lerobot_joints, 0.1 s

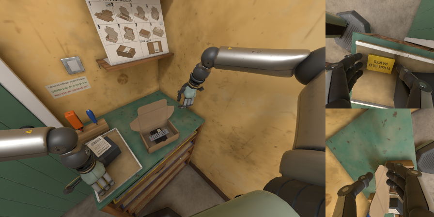R joints 124 50 -123 99 -61 16 -49, 618 -280 1049, 28 20 -94, -94 -12 -31, 30, tips 0 -25 145, 23 23 147, 0 23 147, -23 22 147. L joints 107 44 -124 132 -65 -3 27, 373 203 878, -3 -2 -100, 83 56 -3, 80, tips 0 50 145, 23 -48 147, 0 -48 147, -23 -48 147. Torso joints 731. Base. Head -16 41. Camera 136 -24 1466, 72 -21 -66, -28 -96 0
{"right_j1.pos": 123.9, "right_j2.pos": 50.5, "right_j3.pos": -122.7, "right_j4.pos": 98.6, "right_j5.pos": -60.7, "right_j6.pos": 15.7, "right_j7.pos": -48.6, "right_grip.pos": 24, "right_thumb_x.pos": 0.0, "right_thumb_y.pos": -24.8, "right_thumb_z.pos": 145.0, "right_index_x.pos": 23.0, "right_index_y.pos": 23.2, "right_index_z.pos": 146.7, "right_middle_x.pos": 0.0, "right_middle_y.pos": 23.3, "right_middle_z.pos": 146.8, "right_ring_x.pos": -23.0, "right_ring_y.pos": 22.4, "right_ring_z.pos": 146.7, "left_j1.pos": 107.2, "left_j2.pos": 44.3, "left_j3.pos": -124.2, "left_j4.pos": 131.9, "left_j5.pos": -64.7, "left_j6.pos": -3.3, "left_j7.pos": 27.0, "left_grip.pos": 63, "left_thumb_x.pos": 0.0, "left_thumb_y.pos": 49.7, "left_thumb_z.pos": 145.1, "left_index_x.pos": 23.0, "left_index_y.pos": -48.3, "left_index_z.pos": 146.8, "left_middle_x.pos": 0.0, "left_middle_y.pos": -48.1, "left_middle_z.pos": 146.9, "left_ring_x.pos": -23.0, "left_ring_y.pos": -48.1, "left_ring_z.pos": 146.9, "t1.pos": 731.1, "forward.pos": 0.0, "left.pos": 0.0, "turn_left.pos": 0.0, "pan.pos": -16.0, "tilt.pos": 40.9}

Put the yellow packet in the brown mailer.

{"right_j1.pos": 123.9, "right_j2.pos": 50.5, "right_j3.pos": -122.7, "right_j4.pos": 98.6, "right_j5.pos": -60.7, "right_j6.pos": 15.7, "right_j7.pos": -48.6, "right_grip.pos": 24, "right_thumb_x.pos": 0.0, "right_thumb_y.pos": -25.1, "right_thumb_z.pos": 144.7, "right_index_x.pos": 23.0, "right_index_y.pos": 23.6, "right_index_z.pos": 147.1, "right_middle_x.pos": 0.0, "right_middle_y.pos": 23.2, "right_middle_z.pos": 146.6, "right_ring_x.pos": -23.0, "right_ring_y.pos": 22.2, "right_ring_z.pos": 146.6, "left_j1.pos": 106.7, "left_j2.pos": 44.2, "left_j3.pos": -124.4, "left_j4.pos": 131.6, "left_j5.pos": -64.5, "left_j6.pos": -3.8, "left_j7.pos": 26.7, "left_grip.pos": 64, "left_thumb_x.pos": 0.0, "left_thumb_y.pos": 50.2, "left_thumb_z.pos": 145.1, "left_index_x.pos": 23.0, "left_index_y.pos": -48.1, "left_index_z.pos": 146.8, "left_middle_x.pos": 0.0, "left_middle_y.pos": -48.4, "left_middle_z.pos": 146.9, "left_ring_x.pos": -23.0, "left_ring_y.pos": -48.5, "left_ring_z.pos": 146.9, "t1.pos": 731.1, "forward.pos": -0.1, "left.pos": 0.0, "turn_left.pos": 0.0, "pan.pos": -16.0, "tilt.pos": 41.0}
